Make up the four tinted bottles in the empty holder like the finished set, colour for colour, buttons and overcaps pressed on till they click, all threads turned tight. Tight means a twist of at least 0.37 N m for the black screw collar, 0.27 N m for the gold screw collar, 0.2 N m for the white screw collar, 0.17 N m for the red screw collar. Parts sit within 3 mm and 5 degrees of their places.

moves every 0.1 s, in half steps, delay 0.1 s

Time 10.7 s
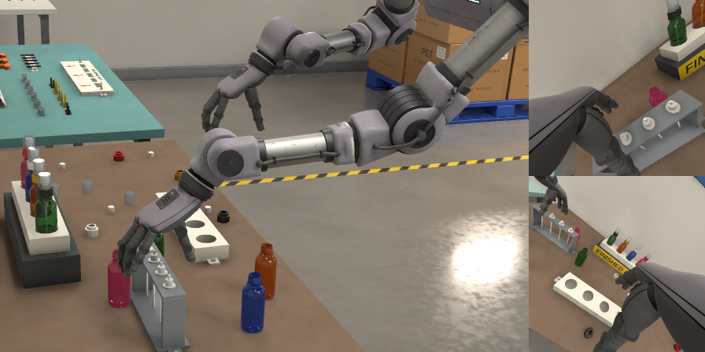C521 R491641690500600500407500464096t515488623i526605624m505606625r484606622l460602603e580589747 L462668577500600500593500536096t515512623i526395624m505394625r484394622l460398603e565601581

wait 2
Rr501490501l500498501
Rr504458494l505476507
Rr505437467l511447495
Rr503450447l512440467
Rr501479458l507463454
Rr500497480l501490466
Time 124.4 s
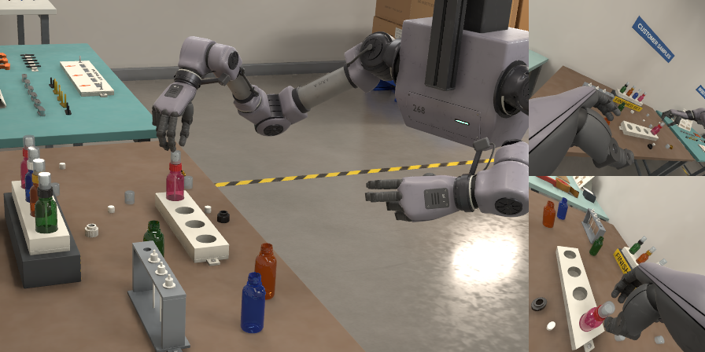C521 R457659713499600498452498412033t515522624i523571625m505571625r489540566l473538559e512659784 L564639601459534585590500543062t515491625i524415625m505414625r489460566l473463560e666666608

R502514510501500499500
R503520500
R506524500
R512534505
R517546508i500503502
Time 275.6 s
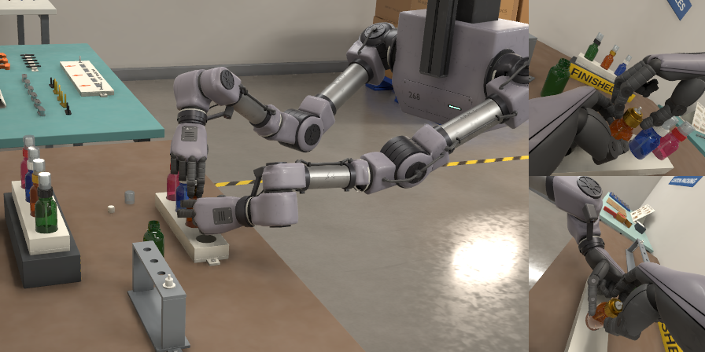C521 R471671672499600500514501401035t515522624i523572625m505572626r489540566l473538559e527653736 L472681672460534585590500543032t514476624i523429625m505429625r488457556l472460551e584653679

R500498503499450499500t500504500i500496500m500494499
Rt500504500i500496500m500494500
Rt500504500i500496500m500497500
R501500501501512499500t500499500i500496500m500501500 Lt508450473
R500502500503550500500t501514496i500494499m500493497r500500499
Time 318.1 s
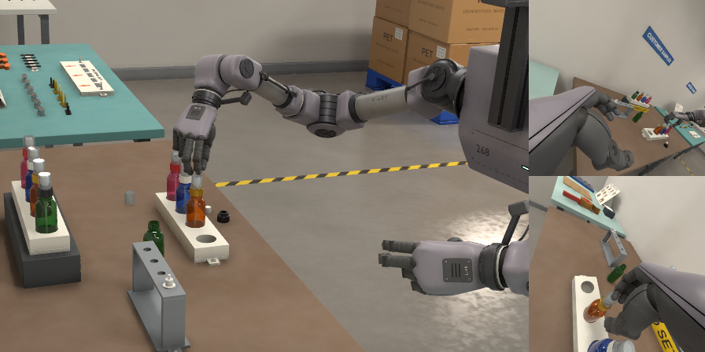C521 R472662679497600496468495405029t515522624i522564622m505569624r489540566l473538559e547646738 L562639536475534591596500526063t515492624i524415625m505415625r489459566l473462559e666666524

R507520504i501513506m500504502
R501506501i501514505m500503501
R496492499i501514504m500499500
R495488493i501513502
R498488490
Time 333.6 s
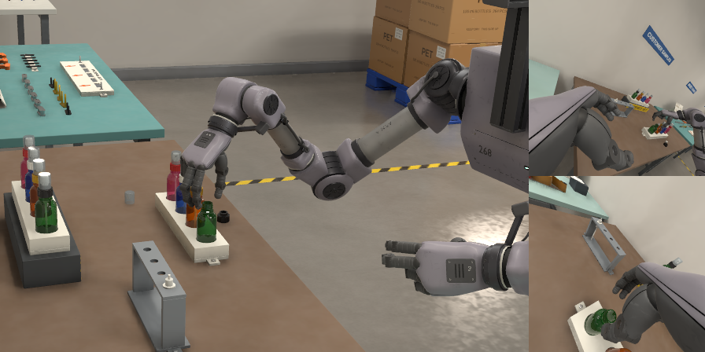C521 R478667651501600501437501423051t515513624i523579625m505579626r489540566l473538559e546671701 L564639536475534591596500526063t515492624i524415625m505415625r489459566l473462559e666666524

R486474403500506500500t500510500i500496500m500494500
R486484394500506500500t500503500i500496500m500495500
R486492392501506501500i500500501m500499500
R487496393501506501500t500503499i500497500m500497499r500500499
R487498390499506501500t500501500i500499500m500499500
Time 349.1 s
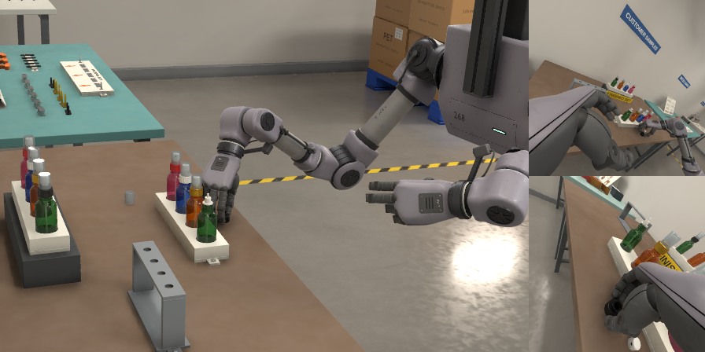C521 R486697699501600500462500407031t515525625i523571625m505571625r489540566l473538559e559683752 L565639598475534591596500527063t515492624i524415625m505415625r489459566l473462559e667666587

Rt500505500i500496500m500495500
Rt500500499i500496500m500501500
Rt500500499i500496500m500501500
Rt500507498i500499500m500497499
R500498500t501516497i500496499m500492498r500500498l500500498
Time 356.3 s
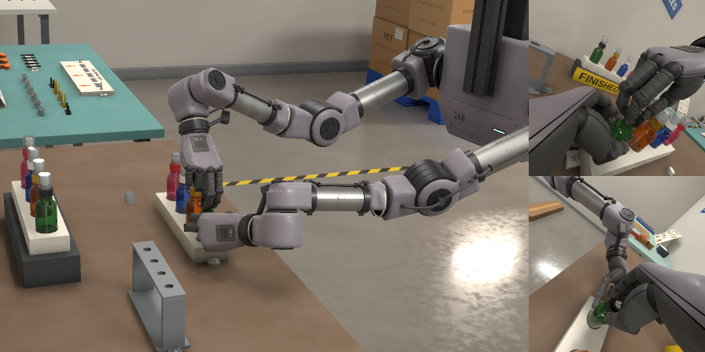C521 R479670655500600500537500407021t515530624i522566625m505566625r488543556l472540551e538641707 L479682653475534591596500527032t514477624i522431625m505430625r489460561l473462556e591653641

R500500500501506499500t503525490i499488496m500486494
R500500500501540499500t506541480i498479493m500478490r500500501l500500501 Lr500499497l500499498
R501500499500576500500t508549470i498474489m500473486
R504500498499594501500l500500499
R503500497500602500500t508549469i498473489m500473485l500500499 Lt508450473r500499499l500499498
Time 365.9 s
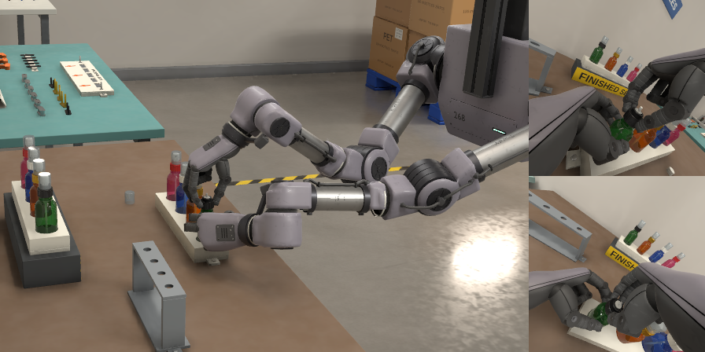C521 R479671654501600499401501484019t512530624i522564625m505563625r489540559l473538554e565661692 L479682653475534591596500527031t515477624i523430625m505430626r488457556l472460551e591653641

R500500500503608500500t508538483i498481493m500480491l500500499
R499500499503602500500t502512497i500494499m500494498r500499501l500499501
R500500497503592500500t499500500i500501500m500501500
R501500501501566501500t499500500
R502500504500528500500t500500499
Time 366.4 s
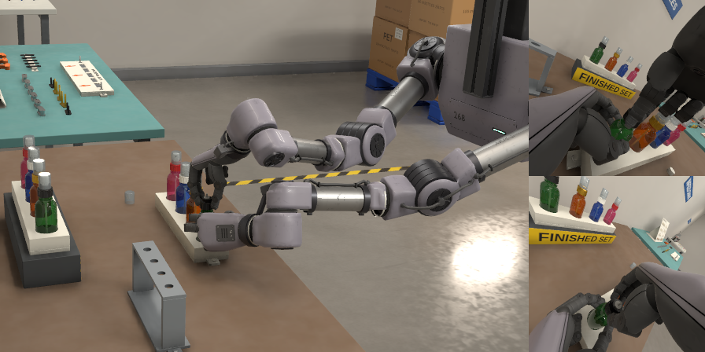C521 R478671654500600500430501571022t512528624i522565625m505564626r489540558l473538554e558643685 L479682653475534590596500527031t515477624i522430625m505430625r488457556l472460551e591653641

R500500503501506499500i500501500m500500499
R500500500t501498500i500503500m500503500
Rt503494500i501508500m500507500r500500503l500500502
R500500500500498500500t504492500i501508500m500508500r500500505l500500504
R500500500499472499500t503496500i500505500m500504500r500500505l500500504
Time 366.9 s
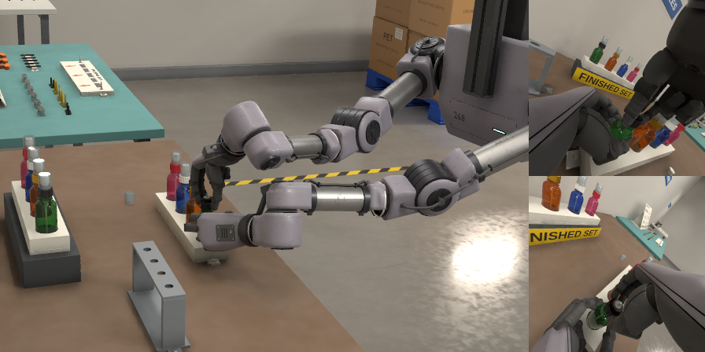C521 R479671654500600500440500580029t512524624i522569625m505568625r489540559l473538554e556638684 L479682653475534591596500527031t515477624i522431625m505430625r488457556l472460551e591653641

R500500500499436499500i500501500r500500504l500500503
R501502501500412500500t500501501i500498500r500500503l500500502
R501502501501402501500
R500500500500398500500t500501500
R500500500500394500500t500501500
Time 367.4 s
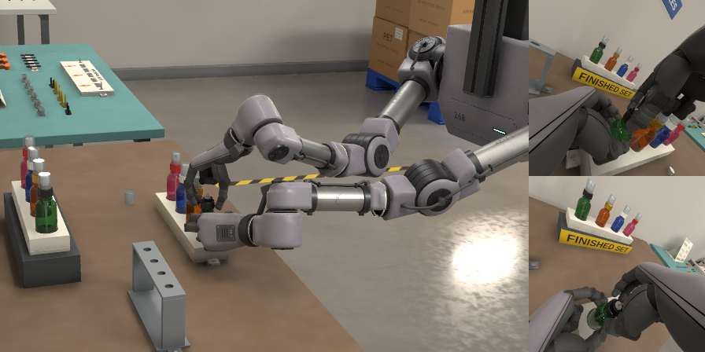C521 R479671654501600500405501532037t515520624i523573625m505572625r489540565l473537559e564655688 L479682653475534591596500527031t515477624i522431625m505430626r488457556l472460551e591653641

R500498500499396501500
R500498500499396501500
R499498501500396500500
R499500501500394500500
R500500500499396499500
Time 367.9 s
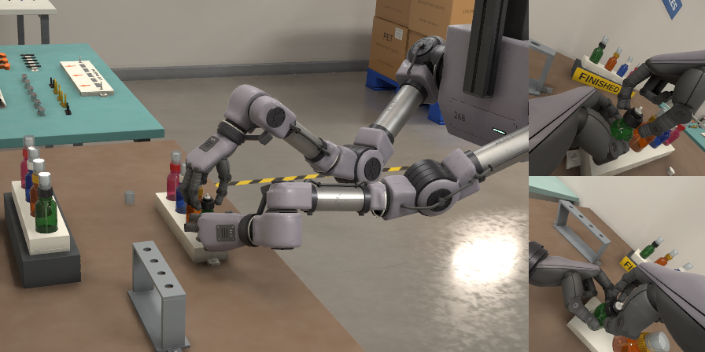C521 R479671654500600501421500438036t515521624i523572625m505572625r489540566l473537559e560663698 L479682653475534591596500527031t515477624i522431625m505430625r488457556l472460551e591653641

R501498501500396497500
R501498501500394497500
R499498501499396499500
R499498501499416499500
R500498503499458499500
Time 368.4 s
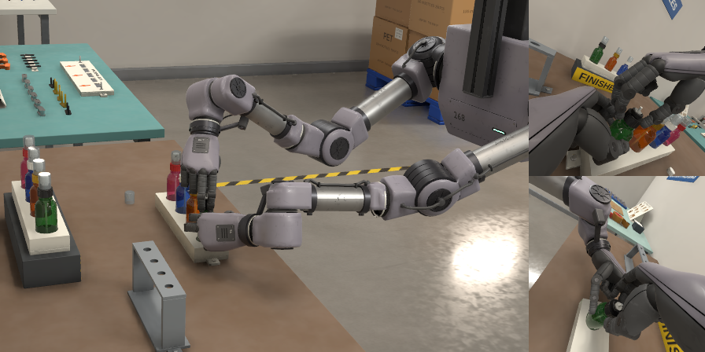C521 R479671654499600500509501400036t515521624i523572625m505572625r489540566l473537559e542651707 L479682653475534591596500527031t515477624i522431625m505430625r488457556l472460551e591653641

R501500501500490497500
hold
R500500500500500500500
hold
Rt500503500i500498500m500497500
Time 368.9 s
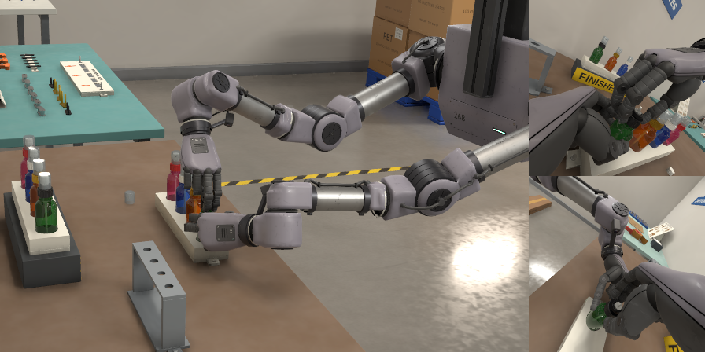C521 R479671654500600500528500404036t515521624i523572625m505572625r489540566l473537559e539644707 L479682653475534591596500527031t515477624i522431625m505430625r488457556l472460551e591653641

R499500501t500505500i500496500m500495500
Rt500505500i500496500m500495500
Rt500505500i500496500m500495500
Rt500504500i500496500m500495500
Rt500499500i500496500m500495500
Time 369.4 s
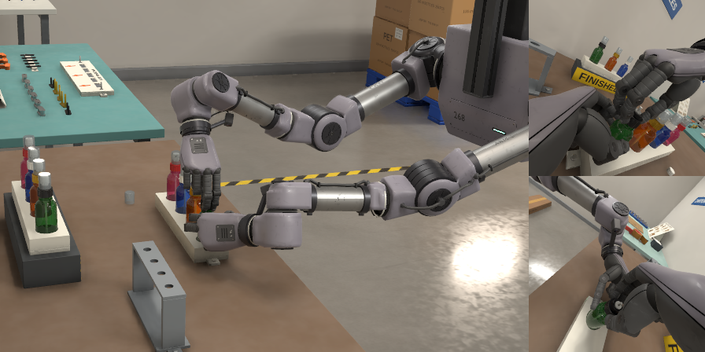C521 R479671654500600500528500404026t515526625i522568625m505567625r489540566l473537559e539644707 L479682653475534591596500527031t515477624i522431625m505430625r488457556l472460551e591653641

Rt500501500i500501500m500499500
Rt502520494i499492498m500492496r500500499l500500499
Rt505541482i499482494m500483491r500500497l500500498
Rt508552469i498473489m500475486l500500497
Rt507549470i498473488m500475486r500500497
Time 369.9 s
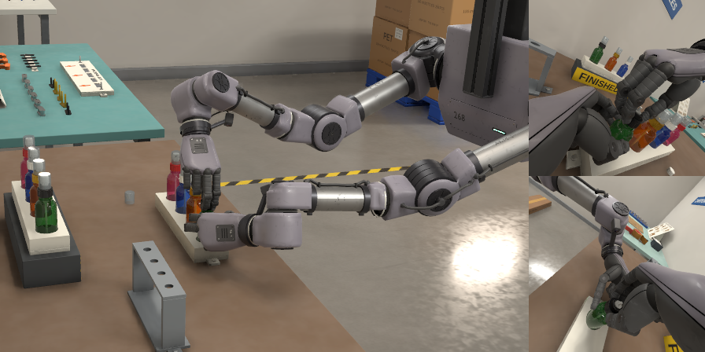C521 R479671654500600500528500404020t515529624i522566625m505564625r489540564l473537558e539644707 L479682653475534591596500527031t515477624i522431625m505430626r488457556l472460551e591653641

Rt508549470i498472488m500474486r500500497l500500498
Rm500473485l500500498
Rr500500497l500500498
hold
Rr500501497l500501498
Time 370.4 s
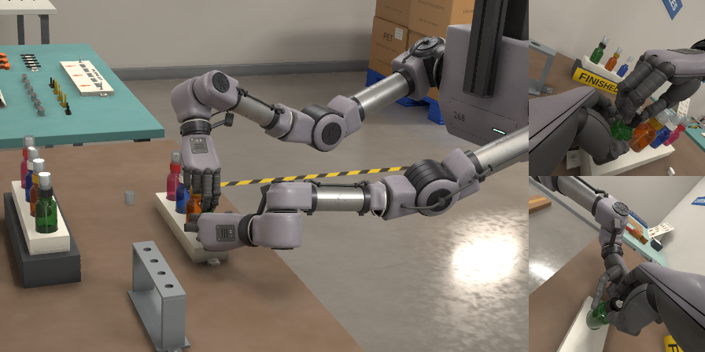C521 R479671654500600500528500404019t514531624i522565625m505564625r489540559l473537555e539644707 L479682653475534591596500527031t515477624i522431625m505430626r488457556l472460551e591653641

R500500500500514500500
R500500500500544500500
R501500499500568500500r500501499l500501498
R501500499500574500500
R500500500500578500500
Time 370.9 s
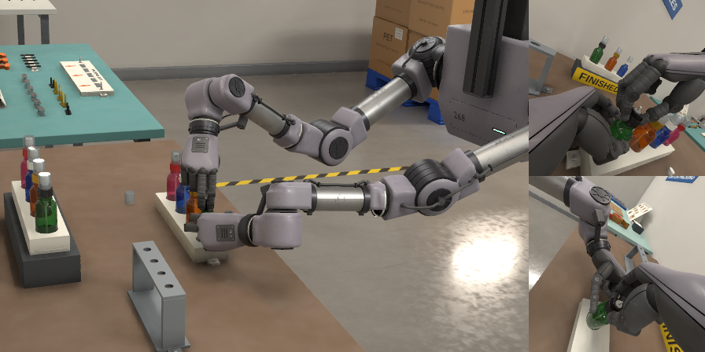C521 R479671654500600500492500400019t514531624i522565625m505564625r488541557l473539552e544653708 L479681653475534591596500527031t515477624i523430625m505430626r488457556l472460551e591653641

R499500499500576500500r500501499l500501499
R499500499501574501500
R499500499501576501500
R499500499501576501500
R499500499501578501500
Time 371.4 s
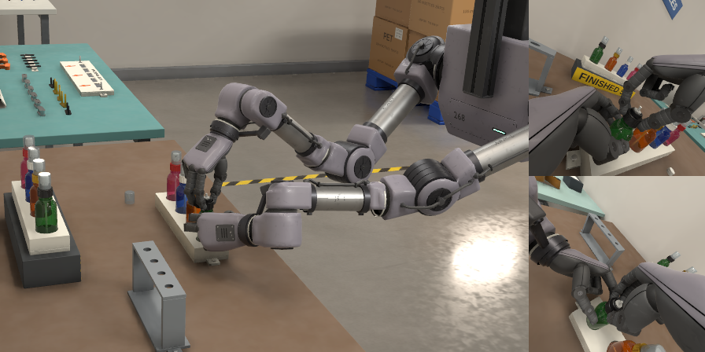C521 R479671654500600499428500430019t513530624i522565625m505564625r488543556l472540551e557663701 L479681653475534591596500527031t515477624i523430625m505430626r488457556l472460551e591652641

R500500500501564501500
R500500500501532501500t511549469
hold
hold
hold
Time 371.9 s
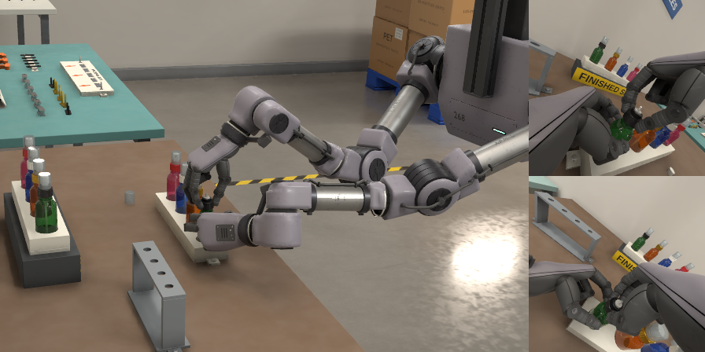C521 R479671655500600500408500461019t515530624i522565625m505563625r488543556l472540551e563663695 L479681653475534591596500527031t515477624i523430625m505430626r488457556l472460551e591653641

R500500497500522500500
R499500499500546500500
R500498497500554500500
R499498499500552500500
R499498499500532500500
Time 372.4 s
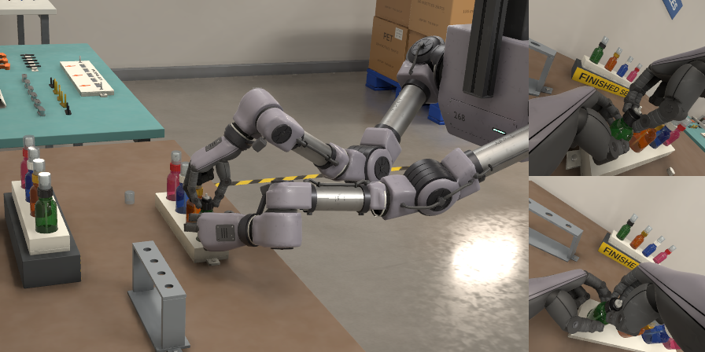C521 R479671654500600500400500492019t515530624i522565625m505563625r488543556l472540551e565661692 L479681653475534591596500527031t515477624i523430625m505430626r488457556l472460551e591653641

hold
hold
R499500499500524500500
R499500499500548500500
R499500499500554500500
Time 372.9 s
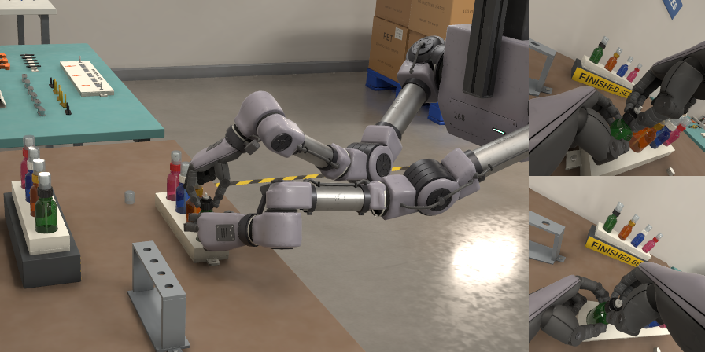C521 R479671654500600500401500513019t515530624i522565625m505563625r488543556l472540551e565659690 L479681653475534591596500527031t515477624i523430625m505430626r488457556l472460551e591653641

R499498499500550500500
R499498499500534500500
hold
hold
hold
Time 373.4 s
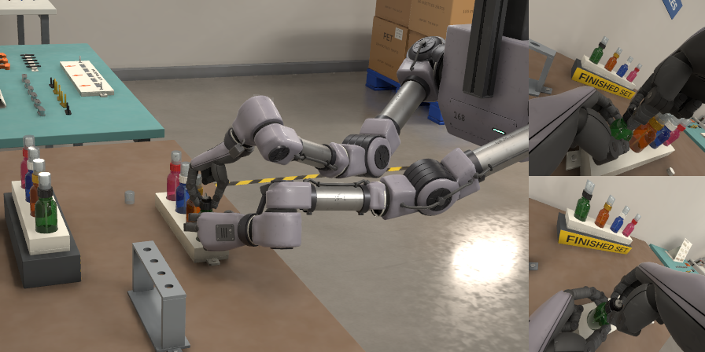C521 R478671654500600500409500542019t514530624i522565625m505564625r488543556l472540551e563653687 L479681653475534591596500527032t515477624i523430625m505430626r488457556l472460551e591652641

R499500501501524499500
R497500500501546499500
R497498497500556500500
R500498500500552500500
R500498503500534500500
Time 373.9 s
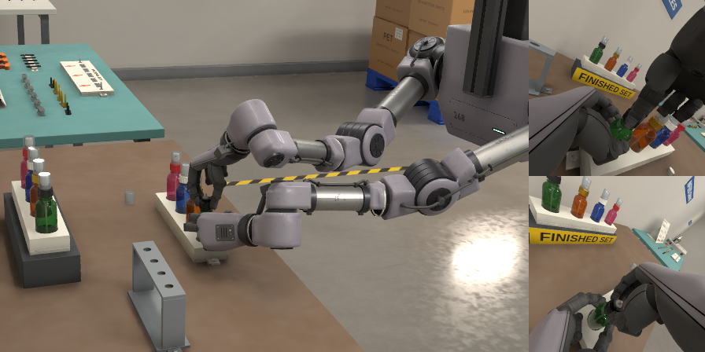C521 R478671654500600500430500571019t510530624i522564625m505564625r488543556l472540551e558643685 L479681653475534591597500526032t515477624i523429626m505429626r488457556l472460551e591652641

hold
Rt517550469m500472484
hold
Lt509450473i497531488m500529486
hold
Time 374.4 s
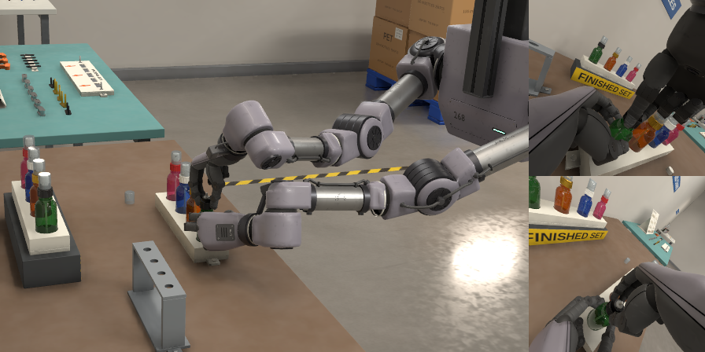C521 R478671654500600500433500574019t510530624i522564625m505564625r488543556l472540551e558641685 L479681653476534591597500526033t514477624i523429626m505429626r488457556l472460551e591652641

hold
hold
Rt517550468
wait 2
R500498500500522500500
R500498500500538500500
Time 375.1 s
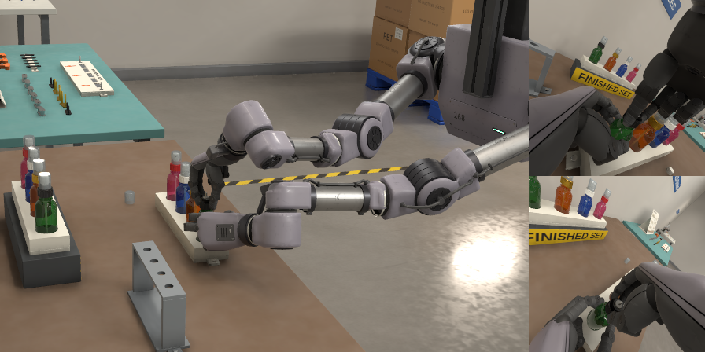C521 R478671654500600500435500576019t513530624i522564625m505564625r488543556l472540551e558641685 L479681653476534591597500526033t515477624i523429626m505429626r488457556l472460551e591652641

R499498501500528500500
R500498503
Rt516551468
Li497532487m500530485
Rt514542479i498480492m500479490 Lt506460484i498525492m500524490
Rt505515496i499493498m500492497 Lt502486496i499509498m500509497
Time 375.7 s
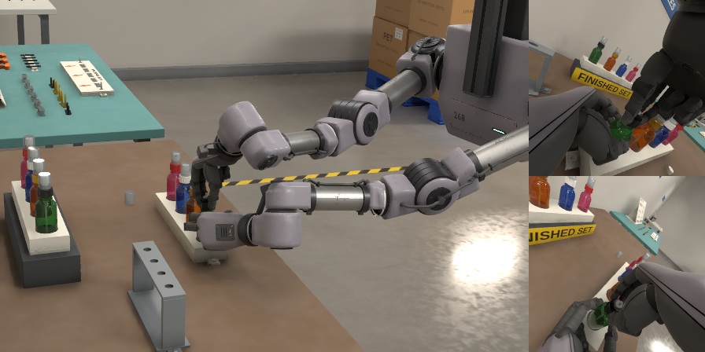C521 R478671654500600500446500584019t512530624i522564625m505564625r488543556l472540551e555633684 L479681653476534591597500525033t515476624i523429626m505428627r488457556l472460551e591652641

Rt499500500i500501500m500500501 Lt500501500i500499500m500500501
Rt500500499m500501500 Lm500500499
Rt501500500i500501500 Lm500500499
Ri500501500m500501499 Lt501500500i500500499m500500499
Rt502499500i500503500m500503500 Lt500502500i500498500m500498500
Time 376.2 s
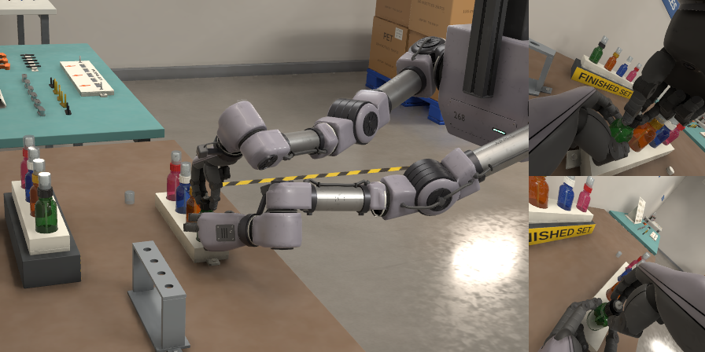C521 R478671654500600500447500585024t510526624i522566625m505566626r488543556l472540551e554632684 L479682653475534591596500526038t515479624i523427626m505426627r488457556l472460551e591653641

Rt503494500i501507500m500506500r500499503l500499502 Lt500506500i501494500m500495500r500501503l500501502
Rt504491499i501509500m500509500r500498506l500499504 Lt500508500i501491500m500492499r500501505l500501504
Rt502492500i501509500m500508500r500497507l500499505 Li501494500m500495499r500501505l500501504
Rt501496500i500505500m500504500r500499506l500499505 Lt500502500i500499499m500499499r500501505l500501505
Rt500499500i500501500r500500504l500499504 Li500502500r500501505l500501504
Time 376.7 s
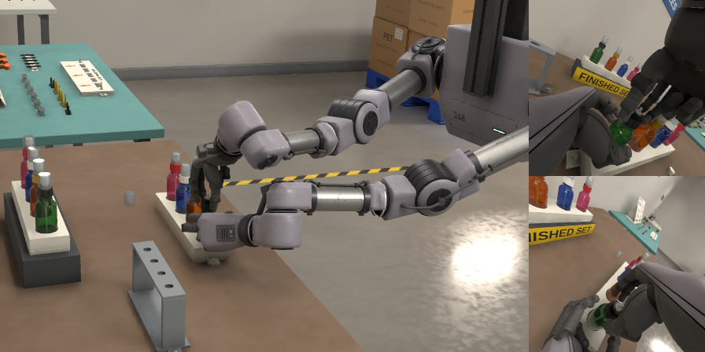C521 R478671654500600500447500585041t514519624i523575625m505575625r489540561l473539554e554632684 L479682653475534591596500527053t515486624i524418626m505419626r488458560l473461554e591653641

Rt501501500i500498500r500500503l500499503 Lt500499501i500502500r500501504l500501503
Lm500501500l500501502
R500500500500496500500l500500501 Lt500498501i500502500m500502500r500501501
R501500499500470500500l500500501 Lt500495500i500505500m500505500
R501500499500444500500 Li500505500m500505500
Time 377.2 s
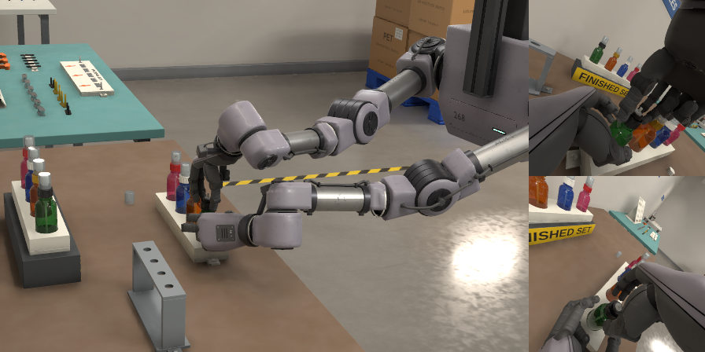C521 R478671654500600500447500585042t515518624i523575625m505576626r489540566l473538559e555633684 L479682653475534591596500527050t515486625i523421626m505421625r489460566l473462559e591653641

R504502501500430500500 Lt500495500i499506500m500505500
R503502500500418500500 Lt500496500i499506500m500505500
R500502500500404500500 Lt500496500i499506500m500505500
R501500501500398500500 Lt500499500i500502500m500501500
R501498501500400503500 Lt502476494i499511497m500510496r500500498l500500499
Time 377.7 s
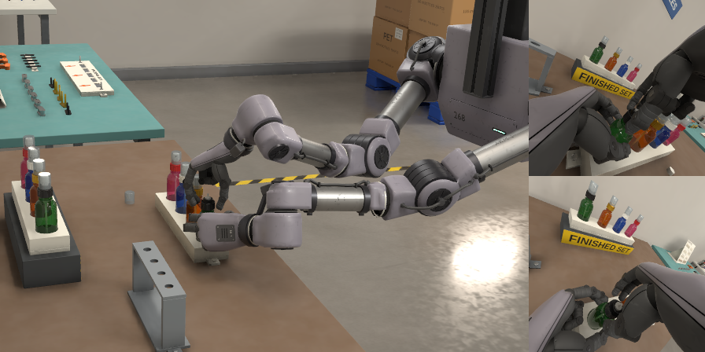C521 R479671654501600500405501530042t515518624i523575625m505576626r489540566l473538560e564655688 L479682653475534591596500527038t515481625i523429626m505428626r489460566l473462559e591653641

R500500503499398501500 Lt505457483i498521493m500519492r500500497l500500497
R500500503500400500500 Lt507446472i498528489m500526488r500500497
R499498501500396500500 Lr500500497l500500497
R500498500500400500500t500501500i500498500m500497500 Lt508448472i498530489m500527488r500500497l500500498
R500498500499398499500i500499500m500499499 Lr500500497l500500498
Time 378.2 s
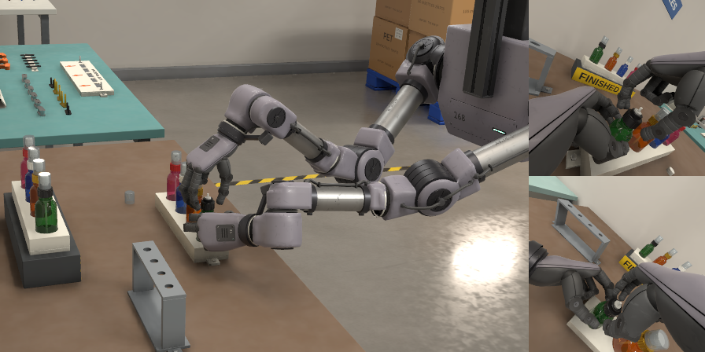C521 R479671654500600501421500439042t515518624i523575625m505576626r489540566l473538560e560663698 L479682653475534591596500527033t514477624i523430625m505429625r489460562l473462556e591653641

R499500501499410499500t501516498i499493499m500492498r500500499l500500499 Lr500500497l500500498
R497498503499444499500t500501500i500499500m500498500r500501500l500499500
Rt500505500i500497500m500498500l500499500 Lr500499498l500499498
Rt499494501i500502501m500502501r500500501l500500501
hold
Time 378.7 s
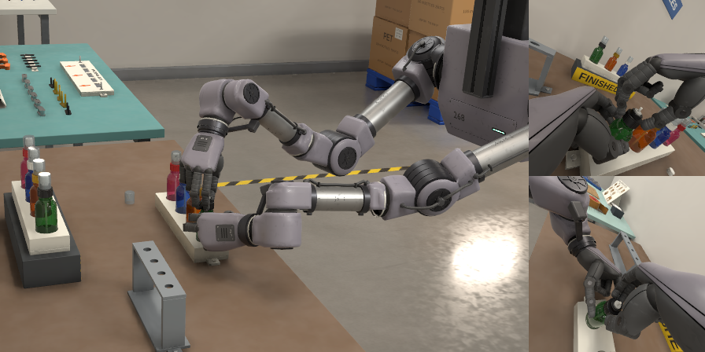C521 R479671655500600500472500404032t515524624i523571625m505571625r489540566l473537559e549659706 L479682653475534591596500527033t514477624i523429626m505429625r489460558l473462553e591653641

Rt500497500i500501500 Li497530488r500499498l500499499
Rt500499500
hold
Lr500499499l500499499
R500502500
R501502499
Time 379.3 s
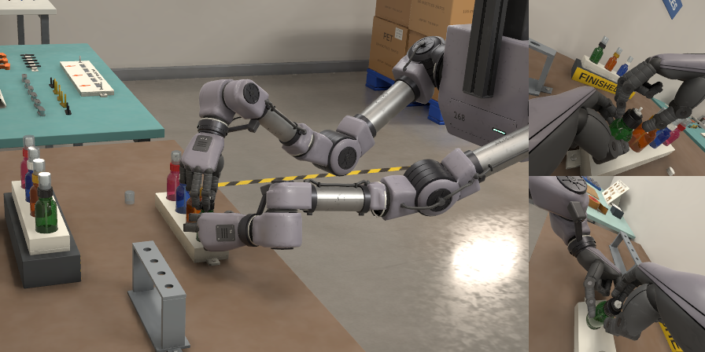C521 R479671654500600500471500404036t515521624i523572625m505572625r489540566l473537560e549659706 L479682653475534591596500527033t514477624i523429626m505429625r488458556l472460551e591653641

R501502499
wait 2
Rt500502500i500498500m500498500
R501500499t500505500i500495500m500495500
Rt500505500m500495500
Rt500505500i500495500m500495500
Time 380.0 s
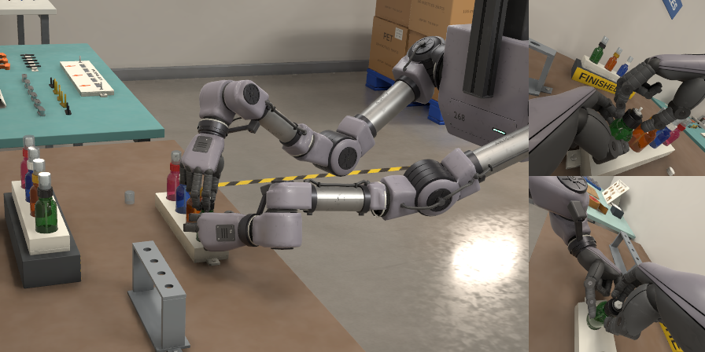C521 R479671654500600500471500404032t515523624i523570625m505570625r489540566l473537560e549659706 L479682653475534591596500527033t514477624i523429626m505429625r488457555l472460551e591653641

Rt500504500i500495500m500495500
Rt500499500i500495500m500495500
Rt500501500i500499500m500499500
R500500500500502500500t502522494i499490497m500491496r500500498l500500498
R500500500500520500500t505542482i498481493m500483491r500500497l500500497
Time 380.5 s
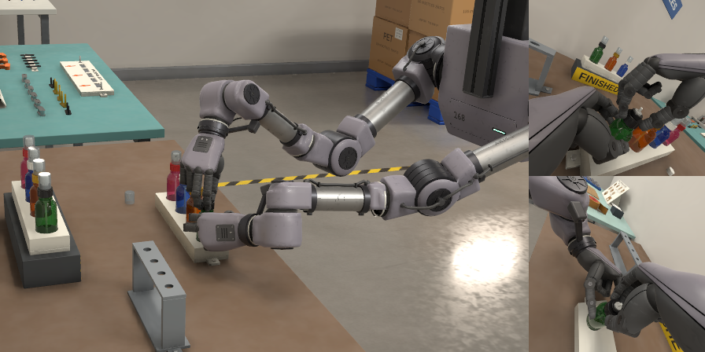C521 R479671654500600500471500404024t515525625i522565626m505564626r489540566l473537560e549659706 L479682653475534591596500527033t514477624i523429626m505429625r488457555l472460551e591653641

R500500500500540500500t508552469i498473488m500475486r500500497
R500500500500550500500m500475486r500500497l500500497
R499500499500548500500t511550469i498472487m500473485r500500497
R497498500501530501500t514550469r500500497l500500498
Rt517550469m500472485r500500497l500500498
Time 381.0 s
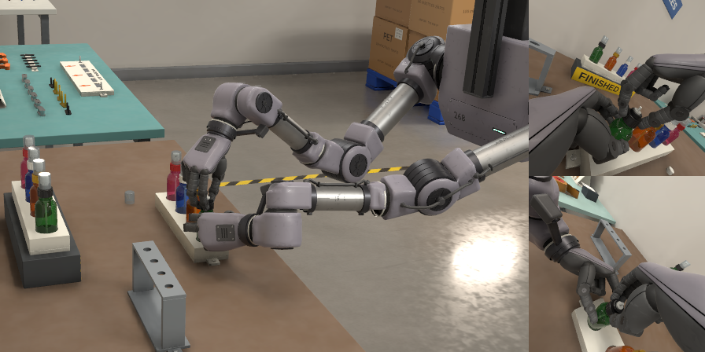C521 R479671654501600499441500419019t508530623i522563625m505564625r489540562l473537556e555662703 L479682653475534591596500526033t514476624i523429626m505428625r488457555l472460551e591652641

R499500501
Rr500501497l500501498
R500500500500504500500t518550468l500501498
R500500500500524500500
R500500500501544499500r500501499l500501498
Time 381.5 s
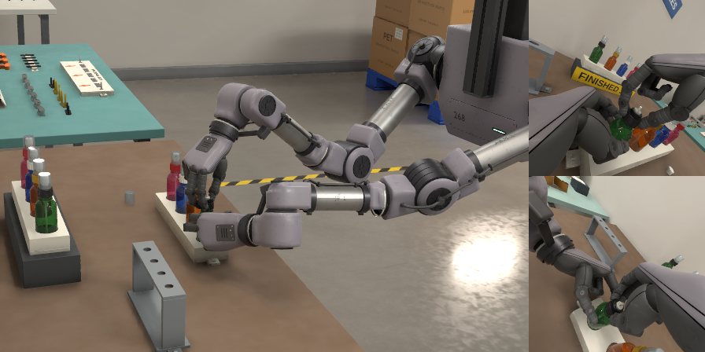C521 R479671654500600500437500422018t508530624i522563625m505564625r488541557l473538553e556663702 L479682653476534591597500526033t515476624i523429626m505428625r488457555l472460551e591652641

R500500500501554499500
R497500500501552501500t520550468m500472484r500501499l500501499 Lt509450472i497532487m500530486
R499498501501536501500t523550468r500501499l500501500
Rt524551467i498476489l500501500
hold
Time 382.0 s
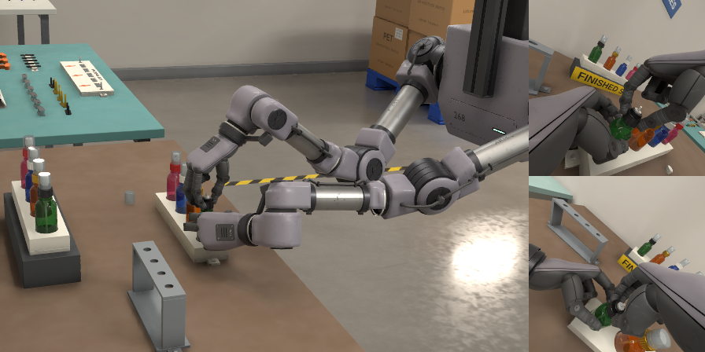C521 R479671654500600499412500452017t505530623i522561624m505564625r488542556l472540551e562663696 L479681653476534591597500525033t514476624i523428626m505427626r488457555l472460551e591652641

R499500501
R499500501500506500500t523552466
R499500501500520500500
R499500501501532499500
R500500500501526499500 Lt510450473i497533487m500531485
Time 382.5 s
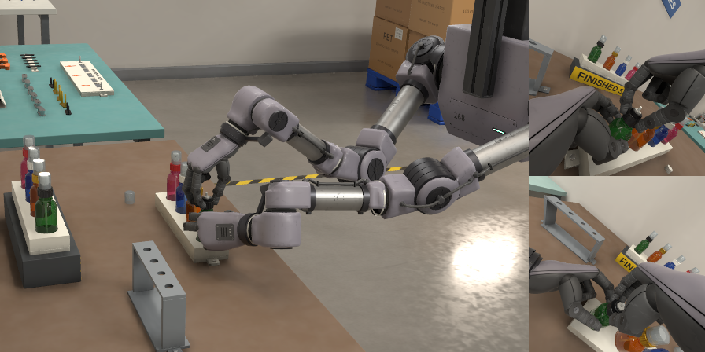C521 R479671654500600499409500458018t510529624i522561624m505564625r488543556l472540551e563663695 L479681654477534591597500525033t514475623i523428626m505427626r488457555l472460551e590652641

hold
hold
Rt517544477i498482492m500477489 Lt508461484i498526492m500525490
Rt507516496i499494498m500492497 Lt502486496i499509498m500509497
Rt499500500i500501500m500501500 Lt499500500i500499500m500499500
